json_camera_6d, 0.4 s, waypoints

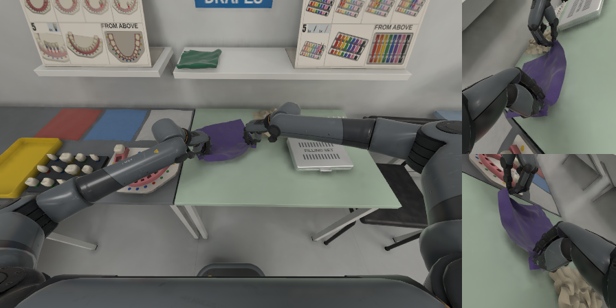R 90 -52 748, -1 59 81, -84 -45 31, 0, tips 17 40 122, 24 56 124, 6 55 123, -14 43 56. L -116 -4 705, -1 60 80, -61 63 -48, 0, tips 17 -43 121, 24 -57 124, 6 -53 122, -14 -42 56. Base. Head 0 52. Camera 1421, 0 -61 -79
{"right": {"position": [0.090, -0.052, 0.748], "rotation": [-0.547, 0.673, -0.498, -0.837, -0.448, 0.314], "gripper": 0.000, "thumb": [0.017, 0.040, 0.122], "index": [0.024, 0.056, 0.124], "middle": [0.006, 0.055, 0.123], "ring": [-0.014, 0.043, 0.056]}, "left": {"position": [-0.116, -0.004, 0.705], "rotation": [0.790, 0.494, -0.363, -0.613, 0.631, -0.475], "gripper": 0.000, "thumb": [0.017, -0.043, 0.121], "index": [0.024, -0.057, 0.124], "middle": [0.006, -0.053, 0.122], "ring": [-0.014, -0.042, 0.056]}, "base": [0.000, 0.000, 0.000], "head": [0.001, 0.909]}

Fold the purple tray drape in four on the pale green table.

{"right": {"position": [0.113, -0.085, 0.706], "rotation": [-0.464, 0.724, -0.511, -0.885, -0.401, 0.237], "gripper": 0.000, "thumb": [0.018, 0.050, 0.119], "index": [0.024, 0.051, 0.122], "middle": [0.006, 0.051, 0.121], "ring": [-0.013, 0.043, 0.056]}, "left": {"position": [-0.086, -0.008, 0.648], "rotation": [0.790, 0.518, -0.329, -0.613, 0.638, -0.466], "gripper": 0.000, "thumb": [0.018, -0.049, 0.118], "index": [0.024, -0.051, 0.122], "middle": [0.006, -0.052, 0.121], "ring": [-0.013, -0.042, 0.057]}, "base": [0.000, 0.000, 0.000], "head": [0.001, 0.909]}
